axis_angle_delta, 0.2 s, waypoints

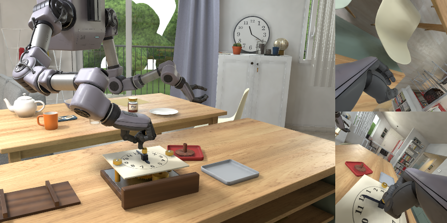R 548 -503 972, 23 26 -94, 75 57 34, 0, tips 31 47 85, 19 34 119, 5 44 75, -11 40 66, -27 37 59. L 558 308 998, 84 55 4, -3 -2 100, 17, tips 15 -31 124, 22 -62 125, 5 -63 125, -12 -63 121, -32 -64 109. Base. Camera 891 -1374 1301, -29 93 -23, 95 31 2

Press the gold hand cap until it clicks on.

right position: 0.0 0.0 -1.0; rotation: -0.82 -0.57 -0.02 0.6; thumb: -0.4 -0.9 -0.5; index: 0.1 1.9 0.7; middle: 0.0 0.0 0.0; ring: 0.0 0.0 0.1; little: 0.0 0.0 0.0
left position: 0.1 0.0 0.0; gripper: 1.6; thumb: 0.0 0.0 0.0; index: 0.0 0.0 0.0; middle: 0.0 -0.1 0.0; ring: 0.0 0.0 0.0; little: 0.0 0.1 -0.1
